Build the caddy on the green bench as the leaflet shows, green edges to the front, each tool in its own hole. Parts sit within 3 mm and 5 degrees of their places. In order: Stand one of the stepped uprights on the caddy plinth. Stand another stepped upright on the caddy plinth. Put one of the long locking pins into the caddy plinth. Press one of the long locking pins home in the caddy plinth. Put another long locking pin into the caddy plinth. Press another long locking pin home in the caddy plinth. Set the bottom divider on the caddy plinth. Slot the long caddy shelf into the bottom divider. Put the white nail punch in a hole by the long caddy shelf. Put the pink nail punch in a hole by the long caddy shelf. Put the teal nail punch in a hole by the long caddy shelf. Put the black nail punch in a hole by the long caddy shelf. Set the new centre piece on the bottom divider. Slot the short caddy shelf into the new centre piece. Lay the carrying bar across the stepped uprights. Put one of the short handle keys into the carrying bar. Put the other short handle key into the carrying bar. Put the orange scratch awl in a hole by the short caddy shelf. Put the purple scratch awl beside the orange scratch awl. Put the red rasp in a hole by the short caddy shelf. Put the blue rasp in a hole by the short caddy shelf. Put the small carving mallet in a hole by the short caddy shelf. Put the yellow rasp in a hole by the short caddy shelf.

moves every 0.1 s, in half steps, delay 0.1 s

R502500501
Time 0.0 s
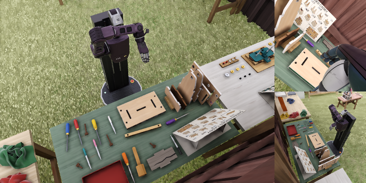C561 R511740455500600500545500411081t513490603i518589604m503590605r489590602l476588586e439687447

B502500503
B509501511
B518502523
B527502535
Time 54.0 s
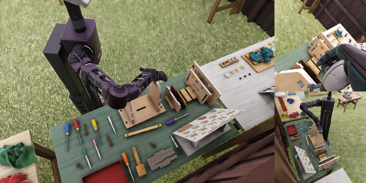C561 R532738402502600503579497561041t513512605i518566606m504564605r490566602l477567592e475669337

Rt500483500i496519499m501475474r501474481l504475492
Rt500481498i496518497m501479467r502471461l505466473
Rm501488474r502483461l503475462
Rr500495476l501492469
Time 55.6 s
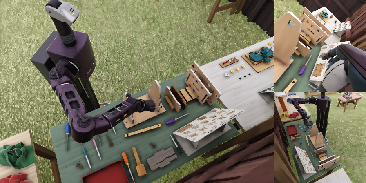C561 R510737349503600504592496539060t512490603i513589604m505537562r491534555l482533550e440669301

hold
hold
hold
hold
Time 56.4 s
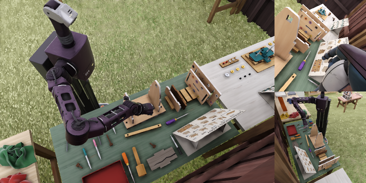C561 R510737348503600503592496538060t512490603i513589604m505537562r491534555l482533550e439669300

hold
hold
hold
hold
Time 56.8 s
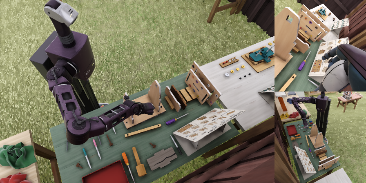C561 R510738348502600503592497538060t512490603i513589604m505537562r491534555l482533550e439669300

R476516508506502501500
R452538512512504504500
R428560504515506505500
R419572497515506505500t500506501i500494501
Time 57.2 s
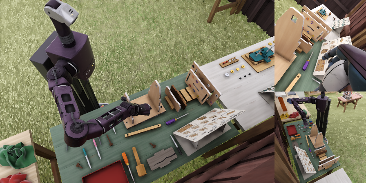C561 R503744350501600509593496536060t512490603i513589604m505537562r491534555l482533550e434675297

R414580488515504505500
R416582480515502505500t500506501i499493500
R421584474513500504500t500508497i499488491
R424586469511498505500t500511490i500487487
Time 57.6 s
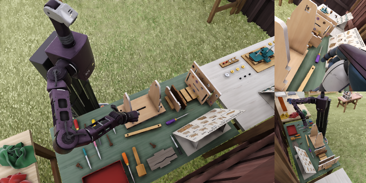C561 R484763345497598521594495534042t513501603i512573600m505537562r491534555l482533550e420686293

R428586462509496504500t500511486i501490488
R429586458508496506500t500509489i501493494
R433586455506496505500t500506495i500497499
R434586453504496504500i500498500
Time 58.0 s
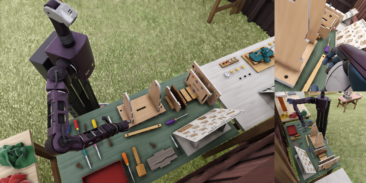C561 R471778338494597525593497536027t513511591i513565591m505537562r491534555l482533550e415689292

R435586452504494504500t500503500i500498500e520514505
R437584451504494504500t501507498i501493498m500500498r500500499l500500499e516532508
R437584448504494504500t500502499i500497499m501500500r501500500l500501500e511544510
R437584446504492504500i500502500m500500501r500500501l500500501e507552513
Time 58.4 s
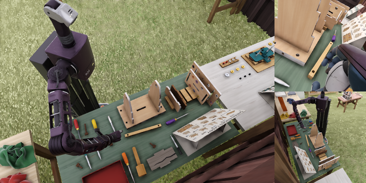C561 R458795327490595529592498539019t513517590i514560590m505537561r492534555l482533549e418694293

R443584445502492505500t500498501r500500501l500500501e507562517
R446584446502492505500e504572522
R453572454503492504500e503570526
R464556464501494503500e499560524
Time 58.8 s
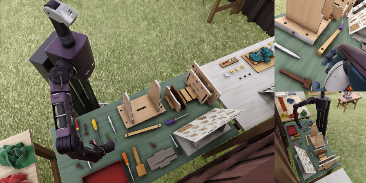C561 R447811317486594531589499545023t513515591i514564591m505537563r492534556l482533550e419707297

R479532480499496502500
hold
R500500500
hold
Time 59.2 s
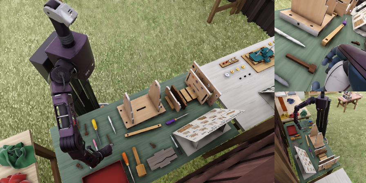C561 R445816314484594530589500547023t513515591i514564591m505537563r492534556l482533550e419712299

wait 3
R502502501
hold
hold
R499498502
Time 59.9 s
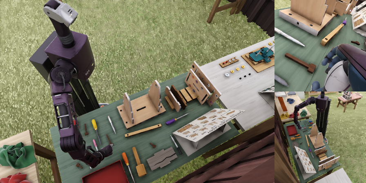C561 R445816313484594530589500546023t513515591i514564591m505537563r492534556l482533550e419712300

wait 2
R509512513
R518526527
R526536538
R526538538
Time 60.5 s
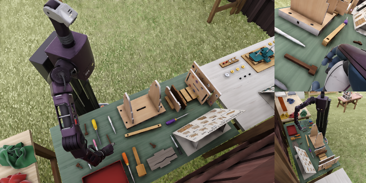C561 R448820318484594531589500547023t513515591i514564591m505537563r492534556l482533550e422717303

R521536530
R513532520
R504528509
R501524503
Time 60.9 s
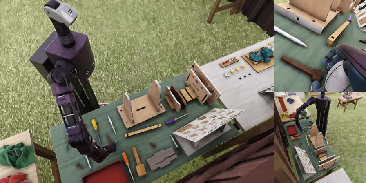C561 R451827322484594530589500547023t513515591i514564591m505537563r492534556l482533550e424724308

R501516503
R501506503
hold
hold
R499500502
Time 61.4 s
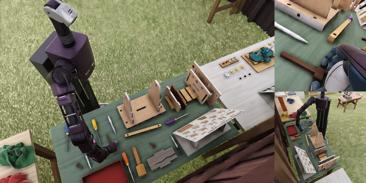C561 R451829322484594530589500546023t513515591i514564591m505537563r492534556l482533550e425726310

R499502502
R499504502
R499498502
hold
hold
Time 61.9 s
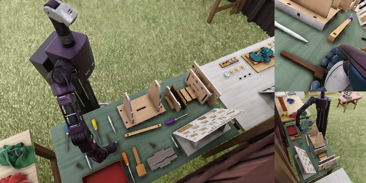C561 R451829322484594530589500546023t513515591i514564591m505537563r492534556l482533550e425726310

hold
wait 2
Rt500505500i500496501
hold
Ri500495501
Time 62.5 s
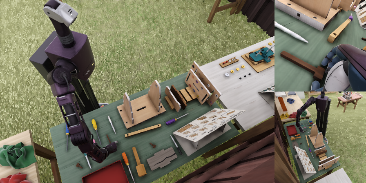C561 R451829322484594530589500546020t513517591i514562592m505537563r492534556l482533550e425726310

Rt501502500i501495500
Rt501502500i501494500
Ri501494500
Rt500502500i500495500
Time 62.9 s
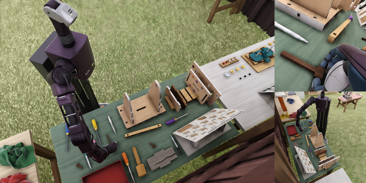C561 R451829322484594530589500546013t514521591i515556592m505537563r492534556l482533550e425726310

Rt500502499i501496498
Rt501511496i502489494m500500498r500500498l500500498
Rt502518491i504483489m500500497l501500498
Rt502520490i504481488r500500497
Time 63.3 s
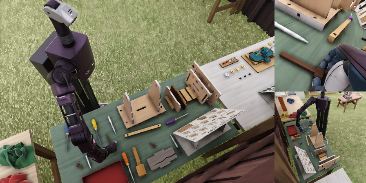C561 R451829322484594530589500546011t514522591i515554592m505537561r492534555l482533549e425726310

Rt502521489i505479487m500500497l501501498
Rt502522489r500500498l501500498
Rm500500497r500500498l500500498
Rr500500498l500500498
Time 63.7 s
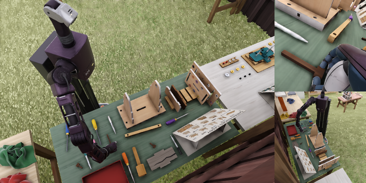C561 R451829322484594530589500546010t515522591i514554592m505537558r492533552l483533547e425726310

R501494503
R501490503m500500498r500500498l500500498
R499486502
R499488502
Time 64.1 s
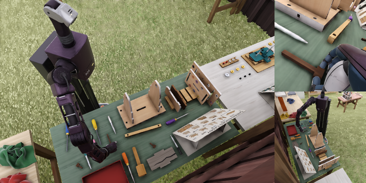C561 R451828322484594530589500546010t515522591i514554592m505537555r492533550l482533545e424725309

R499492502m500501498r500501498l500501499
hold
R501498503
hold
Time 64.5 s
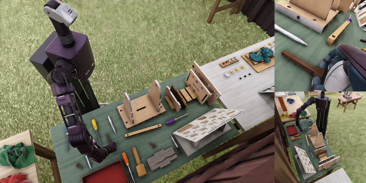C561 R451827322484594530589500546011t515522591i514554592m505538553r492534548l482534544e424724308

hold
R501474503t501522488r499501499l500501499
R504452500500502500500
R521438486494510499500
R539442470486516497500
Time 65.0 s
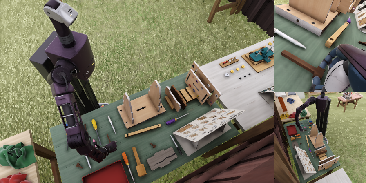C561 R451821321485594530589500545011t515522591i514554592m505538553r491535547l482535543e423715302

R552448459479520496500
R555454456477524497500
R554456455477524497500
R550460458479524498500
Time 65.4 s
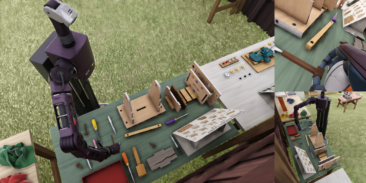C561 R463810311491598516596504529011t515522591i514554592m505538553r491535547l482535543e420706297

R540468464481518497500
R530476475485514499500
R515486487
R505494498
